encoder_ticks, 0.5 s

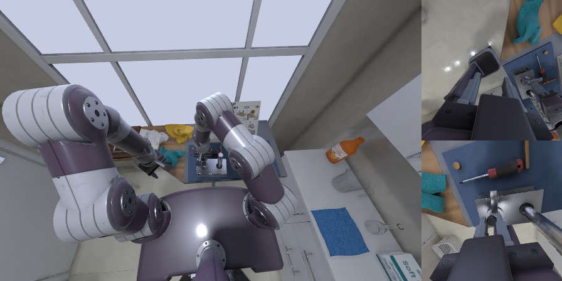R joints -32 50 14 104 1 11 35, 380 10 149, 1 1 -100, -8 -100 -1, 22. L joints 8 1 32 135 1 14 40, 270 217 286, 0 -1 -100, 75 -66 0, 50. Torso joints 937. Base. Camera 11 -5 929, 54 -5 -84, -9 -100 0
1687,2622,2203,3229,2056,2173,2450,22,2138,2054,2407,3579,2065,2203,2499,50,937,0,0,2048

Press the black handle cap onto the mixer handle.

1675,2627,2211,3264,2067,2130,2453,13,2137,2049,2419,3573,2064,2201,2500,50,939,0,0,2048
